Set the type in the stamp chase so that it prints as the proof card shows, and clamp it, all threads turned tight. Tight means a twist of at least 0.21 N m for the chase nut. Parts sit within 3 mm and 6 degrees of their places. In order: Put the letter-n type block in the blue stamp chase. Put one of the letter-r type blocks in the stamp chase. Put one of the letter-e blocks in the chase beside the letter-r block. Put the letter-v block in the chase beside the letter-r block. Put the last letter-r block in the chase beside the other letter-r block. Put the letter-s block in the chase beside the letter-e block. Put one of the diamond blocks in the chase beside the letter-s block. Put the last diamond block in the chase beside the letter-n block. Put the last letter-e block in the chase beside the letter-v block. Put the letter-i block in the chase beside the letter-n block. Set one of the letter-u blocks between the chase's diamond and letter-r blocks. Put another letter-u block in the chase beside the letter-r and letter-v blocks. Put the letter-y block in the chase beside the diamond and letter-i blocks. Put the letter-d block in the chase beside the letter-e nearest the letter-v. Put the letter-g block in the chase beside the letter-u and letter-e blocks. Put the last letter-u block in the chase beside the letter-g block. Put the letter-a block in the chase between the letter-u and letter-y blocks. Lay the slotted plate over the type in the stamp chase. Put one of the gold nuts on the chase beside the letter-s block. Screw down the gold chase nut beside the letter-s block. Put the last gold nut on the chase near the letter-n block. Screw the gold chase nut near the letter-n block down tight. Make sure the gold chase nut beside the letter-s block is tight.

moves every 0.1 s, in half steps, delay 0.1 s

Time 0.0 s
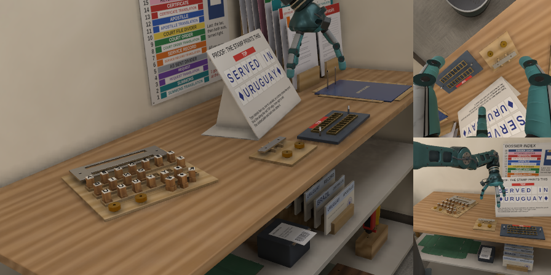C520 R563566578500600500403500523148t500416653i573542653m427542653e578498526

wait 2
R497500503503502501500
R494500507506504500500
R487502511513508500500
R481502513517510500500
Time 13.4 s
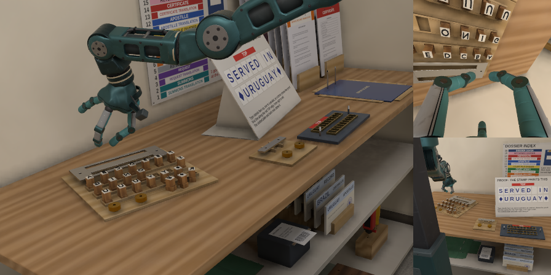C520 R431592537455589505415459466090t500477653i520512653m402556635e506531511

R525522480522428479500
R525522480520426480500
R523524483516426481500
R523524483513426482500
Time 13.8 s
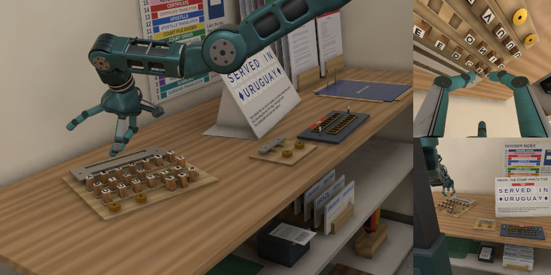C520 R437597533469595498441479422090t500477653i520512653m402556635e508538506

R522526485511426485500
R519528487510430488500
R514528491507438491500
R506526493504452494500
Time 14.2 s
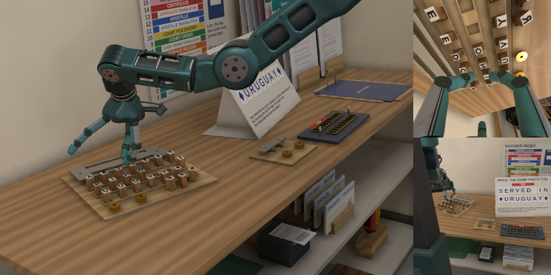C520 R441602530481598492486490402090t500477653i520512653m402557635e513546504

R503522497503466497500
R501512497502482499500
R502504499
hold
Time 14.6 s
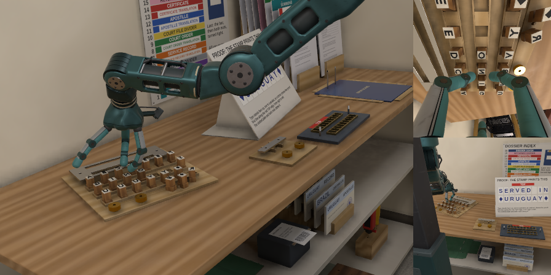C520 R442606529486599491507492401090t500477653i520512653m402556635e516549503

hold
R500508500498500501500
R500518500
R501526502
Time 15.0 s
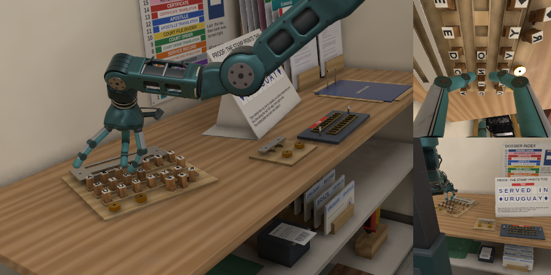C520 R442607529485598490507491401090t500477653i520512653m402556635e516549504

R500528500
R500526500
R500520500
R500510500
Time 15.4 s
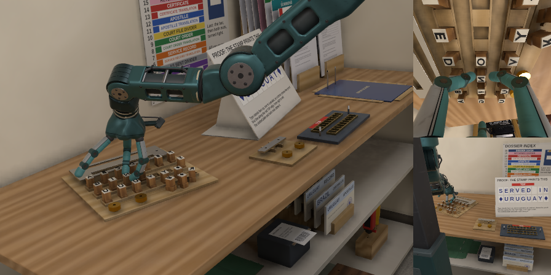C520 R442613529485598490507491401090t500477653i520512653m402556635e516549504

R500504500
R500502500
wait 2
Rt500505501i497498501
Rt500508498i493496497
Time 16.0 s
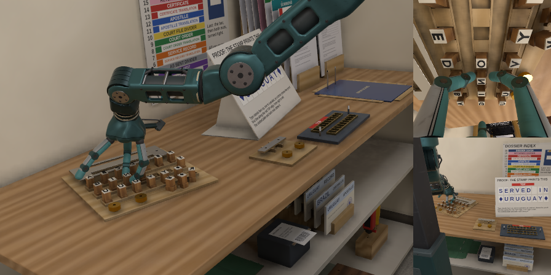C520 R442614529485598490507491401090t500477653i520512653m402557635e516549504

Rt500509498i493496497
Rt500510497i493496497
Ri493496497
Rt500509497
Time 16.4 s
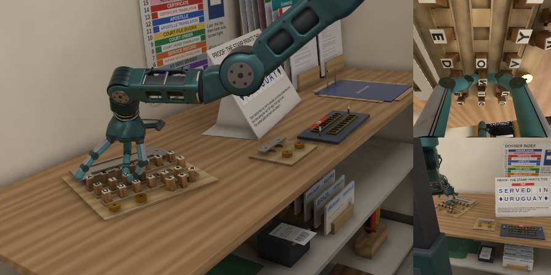C520 R442614529485598490507491401081t500485652i516509651m402556635e516549504

Rt500509496i493496496
hold
hold
R500470500
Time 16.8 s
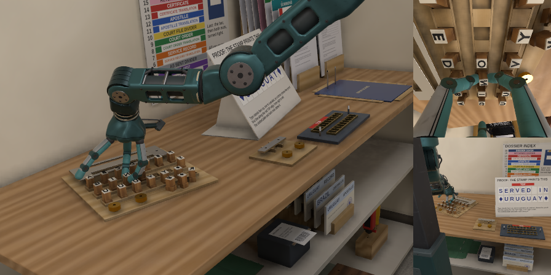C520 R442614529485598490507491401080t500486652i516509651m402557635e516549504

R500444500500504500500
R497440503496528501500
R494456507493554505500
R490468512490572508500
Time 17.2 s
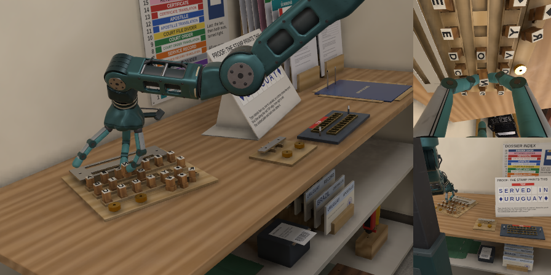C520 R442605529484598490500490400080t500487651i517510651m402556635e515549504

R491478516489578511500
R494482524486578514500
R495484527484578514500
R497486531481578518500
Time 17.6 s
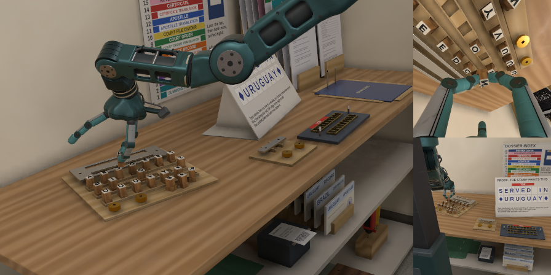C520 R439600533472596495450480415080t500487651i517510651m402556635e512543506

R495490534480576520500
R499496537478574521500
R499496539475574520500
R502498540472572521500
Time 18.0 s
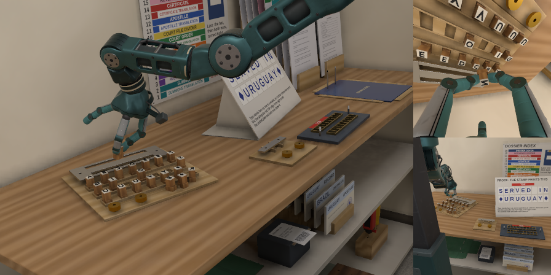C520 R438598540457590502418462457080t500488651i517510651m402557635e512541512

R505500541470572522500
R508502544468572523500
R510500545467570521500
R517500547465570521500
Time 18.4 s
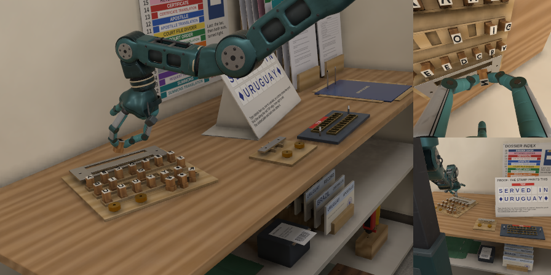C520 R439597550445583511420444519080t500488651i517510651m402556635e518545520

R521502545463568522500
R528502547461568521500
R533500548460568519500
R540502545458568518500
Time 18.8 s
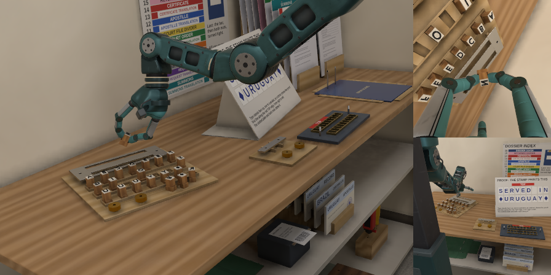C520 R443597558440578518446444562080t500488651i517510651m402556635e524549524

R547502545457568516500
R555502544458568514500
R560500542457568512500
R568502539457568510500
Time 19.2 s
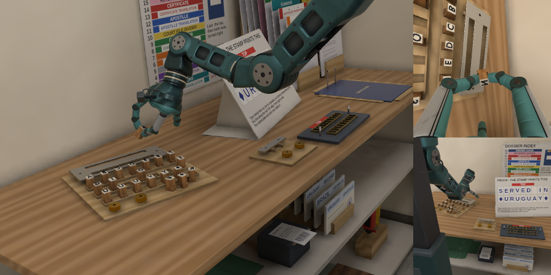C520 R453598567441577525491464593080t500488651i517510651m402557635e536557528

R574500539459568509500
R579500535460568506500
R583500533459570505500
R588502529460570500500
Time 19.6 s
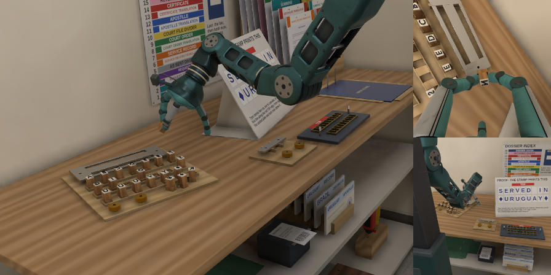C520 R471598576450582528546497589080t500488651i517510651m402556635e551566526

R591502528461570499500
R595500526463572497500
R599500525464574494500
R600500522467574493500
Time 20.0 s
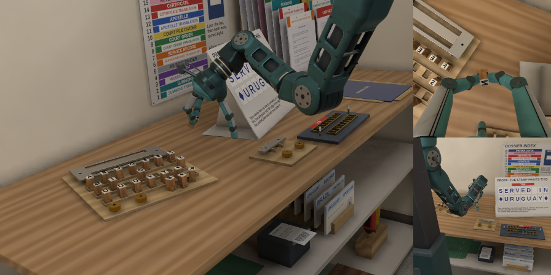C520 R488598580463589526580516558080t500488651i517510651m402557635e558570523

R603502519467574493500
R605502518469574490500
R607502518470574488500
R608500520472576487500
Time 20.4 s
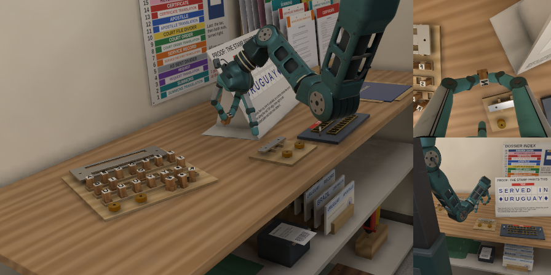C520 R510598584479596519598520505080t500488651i517510651m402556635e566573520

R610502521474576486500
R614502526475576486500
R617502529477576485500
R620500536479576484500
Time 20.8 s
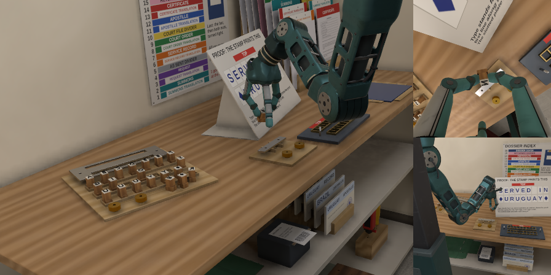C520 R534599588494600506586508450080t500488651i517510651m402556635e571574520

R622502542481572484500
R612508544486560486500
R594514542492546490500
R568520532497532493500
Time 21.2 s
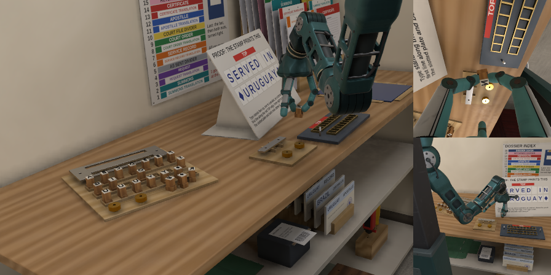C520 R559599595503600493551492414080t500488651i517510651m402556635e575572526

R544524522498522494500
R521516511499512496500
R508506504
hold
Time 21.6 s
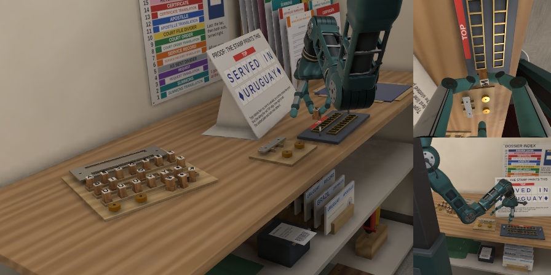C520 R570604599504599489534488407080t500488651i517510651m402556635e578571529

R500500500
R498500501499500498500
R497506503495506491500
R496512506489510487500
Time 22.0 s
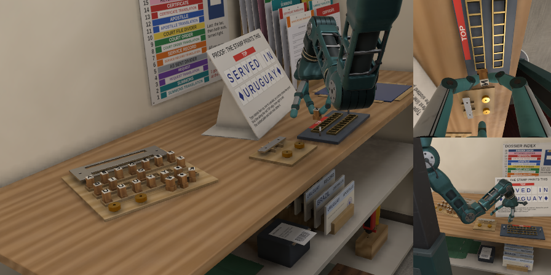C520 R570604600507599488532486406080t500488651i517510651m402556635e577570529

R496512508487510488500
R498512505488508490500
R499518503493506494500
R498522501
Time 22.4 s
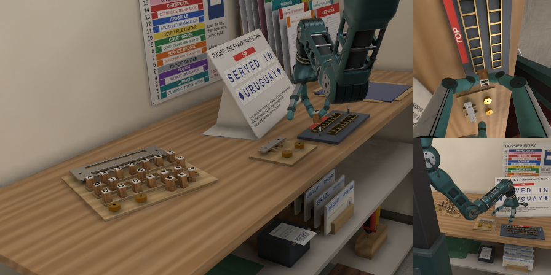C520 R570607601513597479525476406080t500488651i517510651m402556635e575568534

R499522498
R500518500
R500512500
R500508500
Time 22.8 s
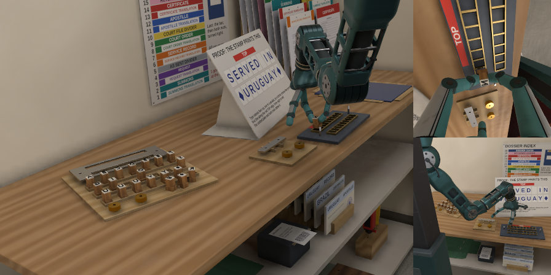C520 R570611600513597479525477406080t500488651i517510651m402556635e575568533

R498504501
R497502499
R496500500
hold
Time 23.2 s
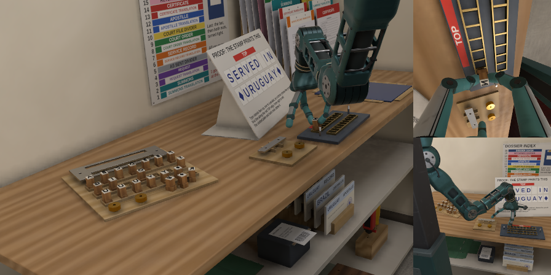C520 R569612600513597479525477406080t500488651i517510651m402556635e575568532

R500502500499500503500
R502506499498500507500
R507506502497500516500
R510506503495500521500
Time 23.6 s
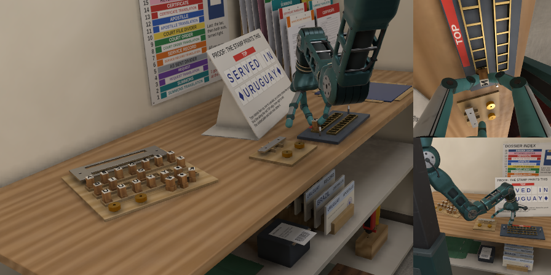C520 R569612600510597479526477406080t500488651i517510651m402556635e575568533

R510504503495500521500
R507502502497500516500
R504500500499500509500
hold
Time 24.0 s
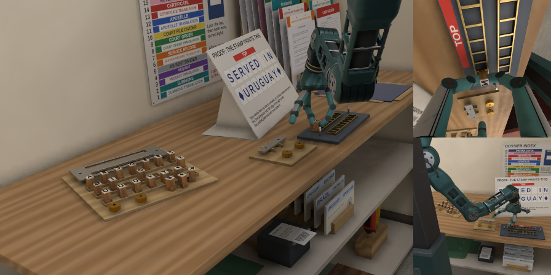C520 R571613601496597476529478407080t500488651i517510651m402556635e579568534

hold
Rt500496499i503502500
R500500500
Rt500496499i503502499
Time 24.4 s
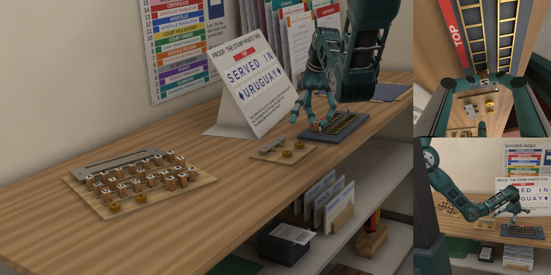C520 R571613601496597476529478407083t500486651i518511651m402556635e579568534

Rt500496499i503502500
Rt500493502i501501501
hold
hold
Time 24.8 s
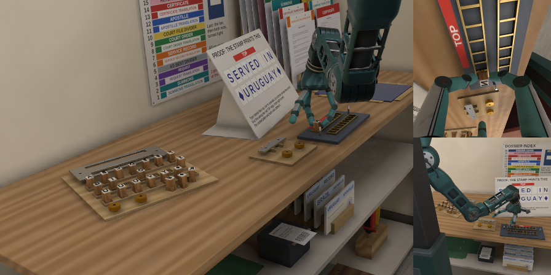C520 R571613601496597476529478407089t500479651i521512652m402556635e579568534

hold
hold
R499472498
R494446496500498500500
R471432474505488502500
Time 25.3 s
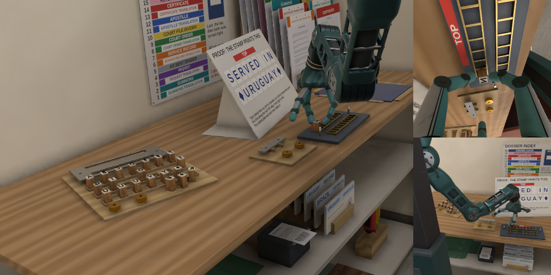C520 R570609601496597476529479407090t500477652i521512652m402556635e579568534

R443438451513478506500
R422460429518468508500
R410482418523462511500
R406498413528456513500
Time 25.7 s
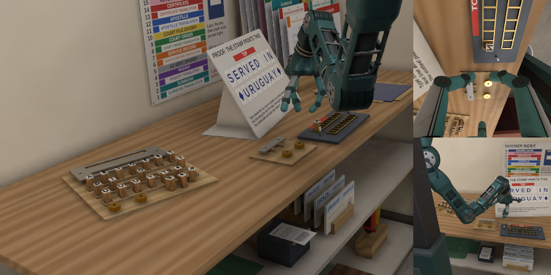C520 R555599588495599489549492413090t500477652i521512652m402556635e575573523

R406504413532452516500
R407506415532448516500
R408504415529446515500
R407504415525444514500
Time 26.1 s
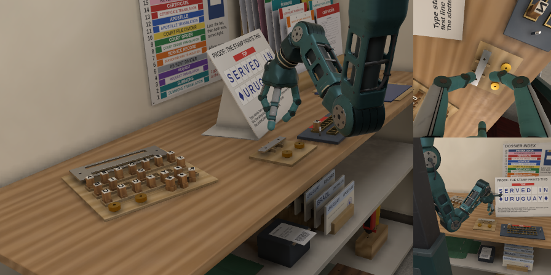C520 R535599572486599509577516438090t500477652i521512652m402556635e576579502

R405504418519442510500
R406506420512440504500
R406506420508440499500
R404506420501440491500
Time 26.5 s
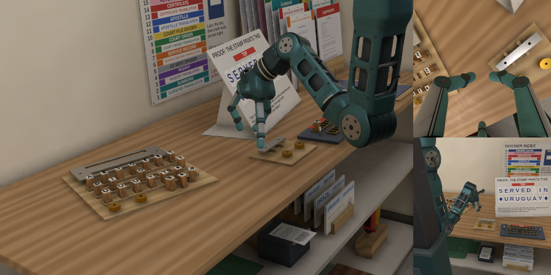C520 R518600557479597512593523471090t500477652i521512652m402556635e577579496

R402504421496442484500
R400502422493444481500
R402504421492446478500
R402504419492450478500
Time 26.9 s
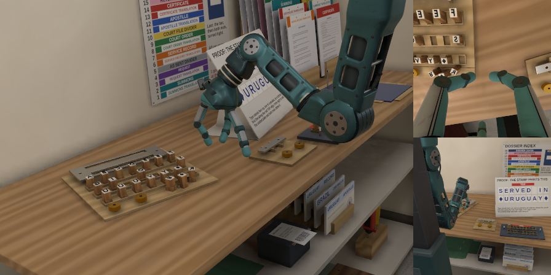C520 R497601541487599504599512511090t500477652i521512652m402556635e568578502

R404504420492456479500
R413508426494464483500
R426512438496472489500
R445520454497480493500
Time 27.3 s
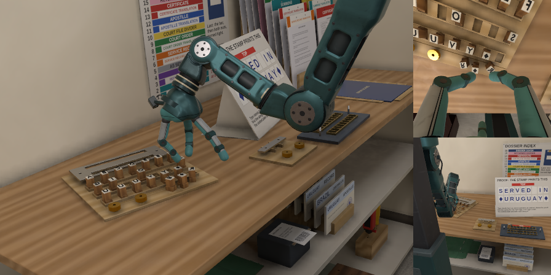C520 R477603524503600497591498541090t500477652i521512652m402556635e546571507

R464524471499488496500
R482518485500494500500
hold
hold
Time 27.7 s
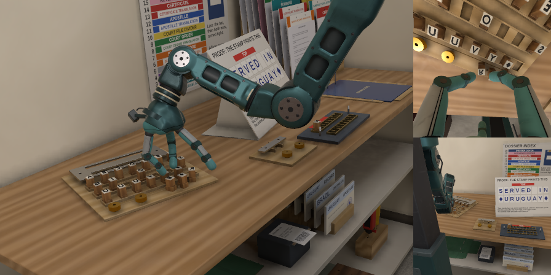C520 R472606520505600498588497547090t500477652i521512652m402557635e542569506

hold
R500508500
R499518498500502500500
R499526498
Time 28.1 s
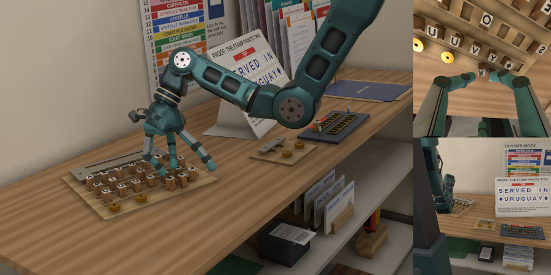C520 R472607520504600497588497546090t500477652i521512652m402556635e543570506

R500528500
R500526500
R500520500
R500512500
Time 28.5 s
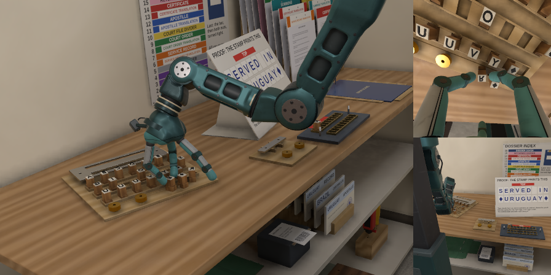C520 R472613520505600497589497546090t500477652i521512652m402556635e544570505

hold
R500502500
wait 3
Rt500505501i497498501
Rt500507499i493496497
